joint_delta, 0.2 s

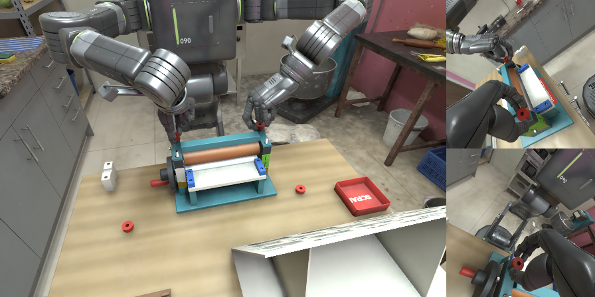R joints 95 19 -97 62 126 -110 -125, 461 -122 1061, -1 1 -100, -99 14 1, 19, tips 19 30 124, 24 64 125, 6 63 124, -10 41 58, -22 41 52. L joints 100 41 -102 93 124 -56 -48, 463 100 1061, 0 0 -100, -2 100 0, 19, tips 15 -32 124, 24 -66 125, 6 -66 125, -9 -40 59, -21 -40 54. Torso joints 364. Base. Camera 966 -114 1429, -75 17 -64, 23 97 -1

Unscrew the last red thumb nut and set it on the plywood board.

R496543513535528569633502t499500499i500501500m500501500r500500500l500500501 L471462537426549392336502t500501500i500500500m500500500r500500501l500500500 B500500500
